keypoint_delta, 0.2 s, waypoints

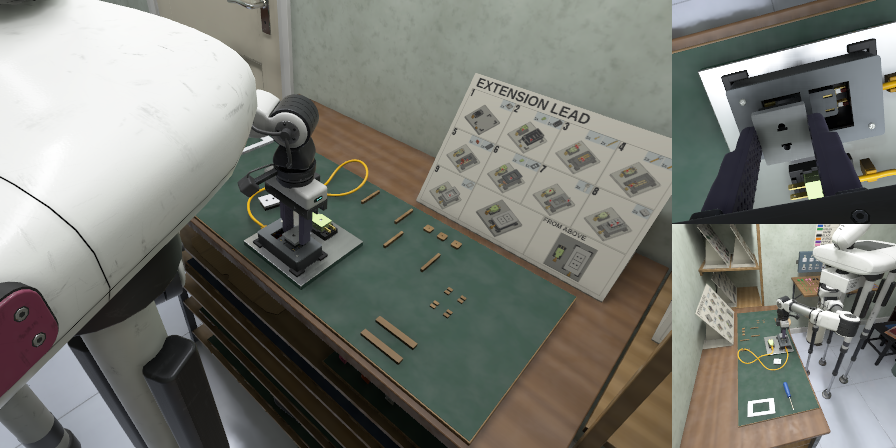R -60 552 622, -2 100 1, -71 -2 70, 35. Base. Camera 636, 2 65 76, 100 -2 0

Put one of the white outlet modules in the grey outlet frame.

R500503500475499525525500475 B500500500
